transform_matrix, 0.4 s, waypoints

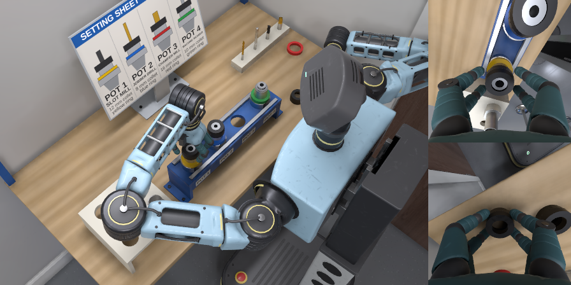R 238 -426 20, 0 0 -100, 52 86 0, 30, tips 19 -23 130, 19 24 131, -19 24 131, -19 -23 131. L 365 107 178, 0 1 -100, -96 -28 0, 48, tips 19 32 131, 19 -32 131, -19 -32 131, -19 32 131. Base. Camera -91 585 1301, 32 -41 -86, -78 -62 0
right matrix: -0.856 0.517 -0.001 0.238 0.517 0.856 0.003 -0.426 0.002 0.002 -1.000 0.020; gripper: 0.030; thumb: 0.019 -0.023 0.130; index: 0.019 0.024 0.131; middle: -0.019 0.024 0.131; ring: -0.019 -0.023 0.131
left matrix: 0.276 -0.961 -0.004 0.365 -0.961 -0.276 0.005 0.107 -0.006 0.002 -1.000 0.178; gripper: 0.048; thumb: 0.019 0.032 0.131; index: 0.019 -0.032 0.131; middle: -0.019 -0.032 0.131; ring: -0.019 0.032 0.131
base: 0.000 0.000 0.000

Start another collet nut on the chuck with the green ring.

right matrix: -0.997 0.073 -0.003 0.243 0.073 0.997 0.004 -0.413 0.003 0.004 -1.000 0.091; gripper: 0.015; thumb: 0.019 -0.012 0.127; index: 0.019 0.007 0.125; middle: -0.019 0.006 0.126; ring: -0.019 -0.006 0.125
left matrix: 0.971 -0.238 -0.001 0.365 -0.238 -0.971 0.000 0.107 -0.001 0.000 -1.000 0.178; gripper: 0.049; index: 0.019 -0.033 0.131; ring: -0.019 0.033 0.131
